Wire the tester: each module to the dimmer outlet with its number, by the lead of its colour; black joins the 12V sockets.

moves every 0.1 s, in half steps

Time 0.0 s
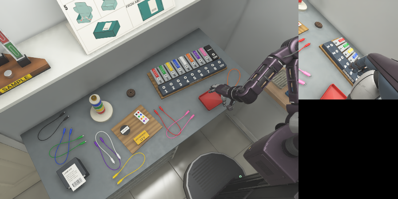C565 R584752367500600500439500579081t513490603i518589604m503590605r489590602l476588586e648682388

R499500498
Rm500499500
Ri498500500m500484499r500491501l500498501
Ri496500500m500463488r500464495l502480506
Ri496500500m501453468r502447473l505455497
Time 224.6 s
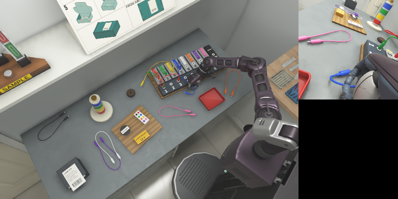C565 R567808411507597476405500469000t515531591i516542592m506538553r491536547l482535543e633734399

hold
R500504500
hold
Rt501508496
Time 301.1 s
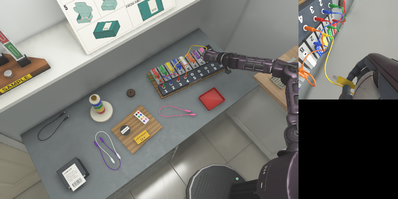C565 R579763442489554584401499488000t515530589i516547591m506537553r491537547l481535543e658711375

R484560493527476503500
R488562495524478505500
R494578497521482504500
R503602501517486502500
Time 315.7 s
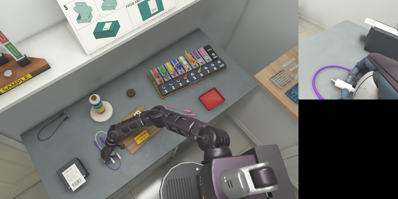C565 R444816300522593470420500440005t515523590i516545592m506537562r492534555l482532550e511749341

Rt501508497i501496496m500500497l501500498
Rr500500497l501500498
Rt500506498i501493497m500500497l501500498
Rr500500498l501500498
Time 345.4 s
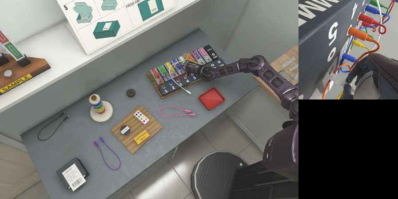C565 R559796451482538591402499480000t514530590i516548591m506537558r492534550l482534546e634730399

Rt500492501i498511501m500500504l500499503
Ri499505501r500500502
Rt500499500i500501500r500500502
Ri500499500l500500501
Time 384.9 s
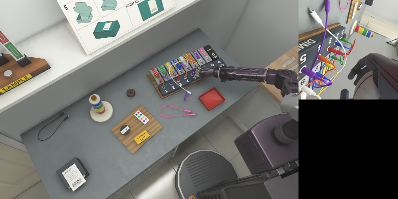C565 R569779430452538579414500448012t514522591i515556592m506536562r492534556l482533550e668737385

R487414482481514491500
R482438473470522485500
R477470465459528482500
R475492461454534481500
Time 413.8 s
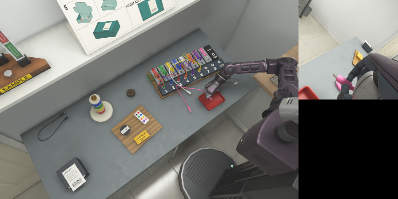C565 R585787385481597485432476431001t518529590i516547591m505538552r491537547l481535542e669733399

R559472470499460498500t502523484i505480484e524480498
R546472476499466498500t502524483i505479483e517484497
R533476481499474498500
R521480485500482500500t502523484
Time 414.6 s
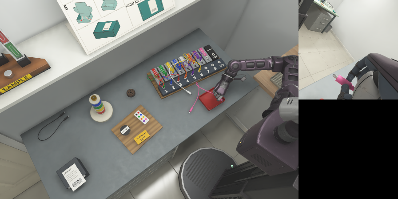C565 R595781380485597481450476417001t517529590i516547592m505538551r491537546l481536542e673729398

Rt500511494i502489493m500500501l501499501
hold
hold
hold
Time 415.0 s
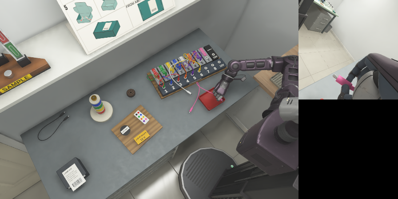C565 R595781380485597481450476417001t517529590i515547592m505538552r491537546l481535542e673729398

hold
R498496497
R496482498505500504500
R494460497511500510500
R483424498519502521500
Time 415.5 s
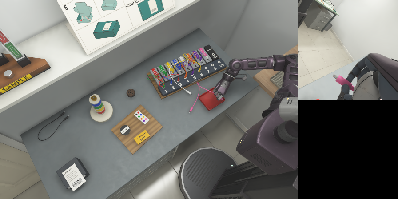C565 R594777380482597485451477416001t517529590i515547592m505538552r491537546l481535542e674726398

R467394499527504531500
R451374499533506536500
R438370497534506538500t500514493i503486491r500500501
R433366493534506538500t500516491i503484489
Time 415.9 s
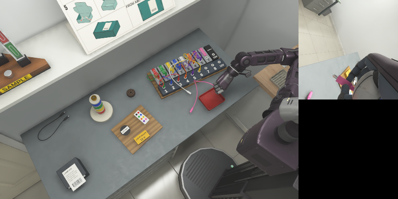C565 R584754381460591506452484414001t517529590i516547592m505538552r491537547l481535542e677716400

R435364487533506541500t501518489i504482487
R444364479533506541500t502521486i505480484
R449364472534506543500t502523484i505479482
R446366471535508540500i505478481
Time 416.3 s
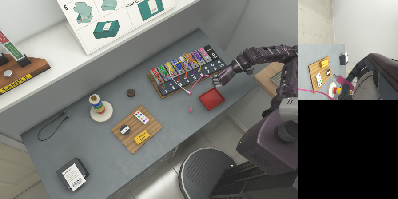C565 R575731378441577524452490413001t516529590i515547592m505538552r491537547l481535542e671717403

R435374480533508536500
R426394508528514532500
R421414544525518527500
R422442585519522521500
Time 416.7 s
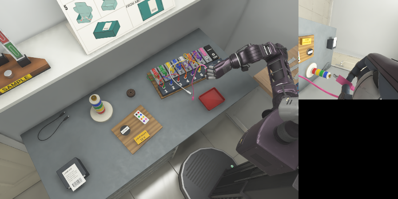C565 R562709380430557543446496416000t516530590i516547592m505538552r491537547l481535542e651720409

R426464611515522514500
R427486628512522512500
R426494631512522509500
R427504628512522509500
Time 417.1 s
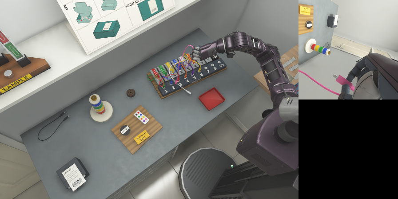C565 R546704406433546558434498425000t516530590i516547592m505538552r491537547l481535542e642721410

R433508615514522508500
R449512588514520508500
R468512556511518507500
R487508526
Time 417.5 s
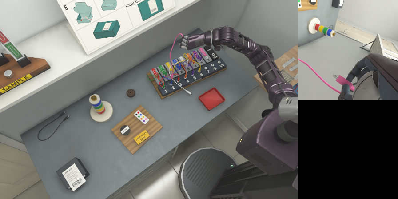C565 R537705422438539569426500433000t516530590i516547592m505538552r491537547l481535542e635724409

hold
hold
R501502497
hold
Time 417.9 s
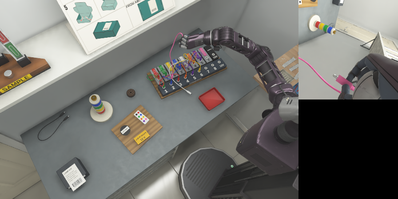C565 R537706422439538569425500434000t516530590i516547592m505538552r491537547l481535542e635724409

hold
hold
hold
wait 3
B497501493
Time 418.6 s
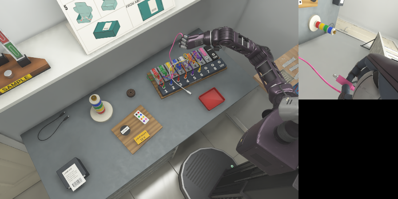C565 R537706422439538569425500434000t516530590i516547592m505538552r491537547l481535542e635724409

B490503481
B482505465
B475507451
Rt501522485i505479481 B470509439
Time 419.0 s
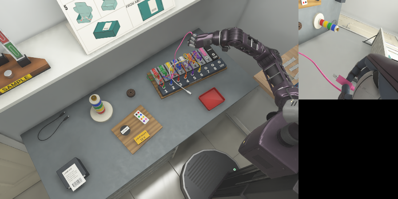C565 R552706424445538574420500440000t516530590i516547592m505538552r491537547l481535542e649724402

Rt500518489i504482486r500500499 B465512430
Rt499513493i503485490m500500499l500501499 B462513424
R495498496t499510495i503488492 B461513422
Rm500499500 B462512424
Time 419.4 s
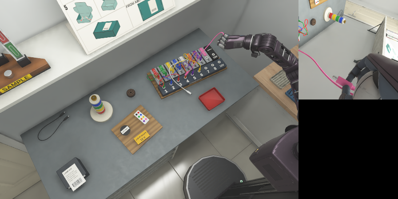C565 R589706422462538584409500458002t515529590i515547592m505538551r491537546l481536542e679724381

Rm500500501l501499501 B465512430
B468511436
B474509447
B481506461
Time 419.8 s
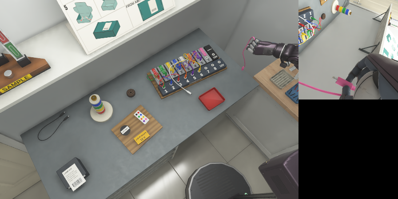C565 R621705414477538590403500476002t514528590i515547592m505538552r491537546l482535542e701724358

B489503476
hold
hold
hold
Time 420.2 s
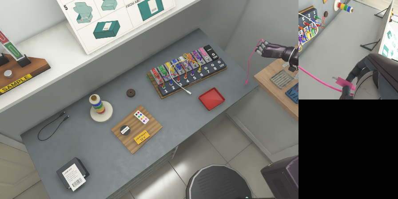C565 R628706412481538591402500480002t514528590i515547592m505538552r491537546l482535542e706724352

hold
hold
hold
hold
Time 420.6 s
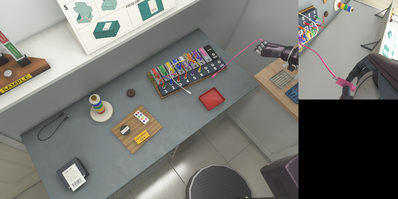C565 R628706412481538591402500480002t514528590i515547592m505538552r491537546l482535542e705724353

hold
hold
hold
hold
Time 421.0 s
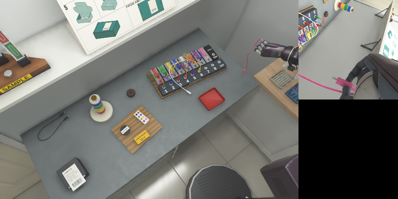C565 R628706413481538591402500480002t514528590i515547592m505538552r491537546l482535542e706724352

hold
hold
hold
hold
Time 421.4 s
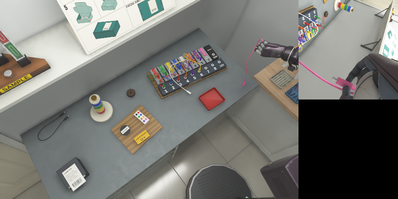C565 R628706413481538591402500480002t514528590i515547592m505538552r491537546l482535542e706724352

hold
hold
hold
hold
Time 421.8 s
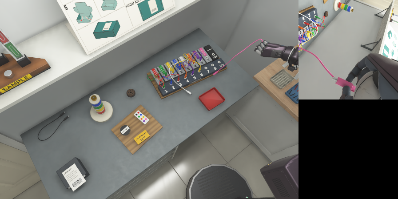C565 R628706413481538591402500480002t514528590i515547592m505538552r491537546l482535542e706724352

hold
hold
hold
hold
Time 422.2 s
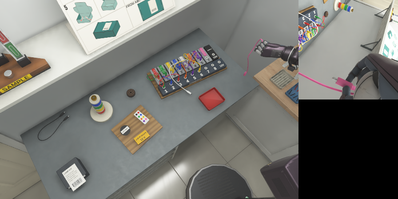C565 R628706413481538591402500480002t514528590i515547592m505538552r491537546l482535542e706724352

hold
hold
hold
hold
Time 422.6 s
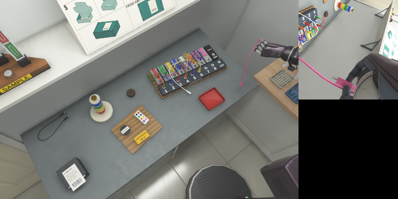C565 R628706413481538591402500480002t514528590i515547592m505538552r491537546l482535542e706724352

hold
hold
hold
R494512494
